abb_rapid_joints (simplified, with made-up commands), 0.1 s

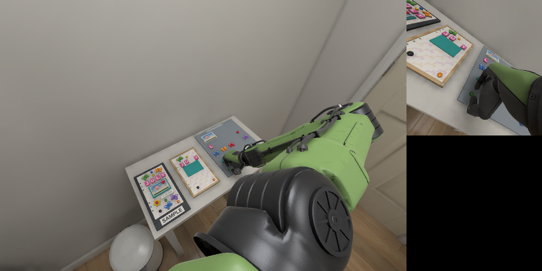R joints -56 75 103 -22 91, 267 -475 14, -7 4 -100, 95 -31 -8, 9, tips 17 30 107, 18 64 107, 7 44 74, -10 40 66. Torso joints 787. Base. Head -51 48. Camera 101 -61 732, 42 -52 -75, -78 -63 0
MoveAbsJ [-56.3,74.8,102.9,-22.4,90.7], v10, fine, tool0;
g_MoveTo 8.9;
Set_thumb [17.1,29.8,106.5];
Set_index [17.7,63.6,107.4];
Set_middle [6.6,44.0,74.1];
Set_ring [-10.1,40.3,65.8];
Set_torso [786.9];
Set_base [0.0,0.0,0.0];
Set_head [-51.2,48.2];

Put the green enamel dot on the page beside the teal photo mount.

MoveAbsJ [-50.7,66.6,98.4,-16.8,82.3], v400, fine, tool0;
g_MoveTo 8.8;
Set_thumb [17.1,30.2,106.3];
Set_index [17.7,63.6,107.3];
Set_middle [6.6,44.1,74.2];
Set_ring [-10.1,40.3,65.9];
Set_base [0.2,0.0,0.0];
Set_head [-51.1,48.2];
